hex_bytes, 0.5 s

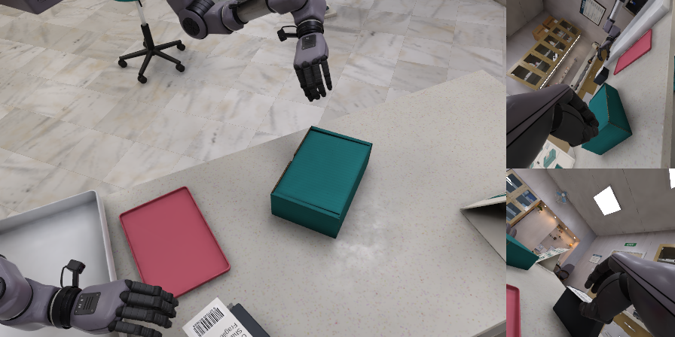R -188 631 245, 80 60 -5, 60 -80 -5, 24, tips 15 27 124, 22 67 125, 5 67 125, -13 67 122, -32 67 109. L 107 594 745, 25 86 -45, 31 37 88, 0, tips 15 -41 124, 21 -51 125, 5 -50 125, -11 -51 122, -29 -52 110. Base. Camera 1487, -5 75 66, 100 6 0

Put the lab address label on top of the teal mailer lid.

7F18B8A1078E8037F7BE6800800800800800800800800800800800800800800800800800800800800800FEF8008008008008008008008008008008008008008008007FC801800
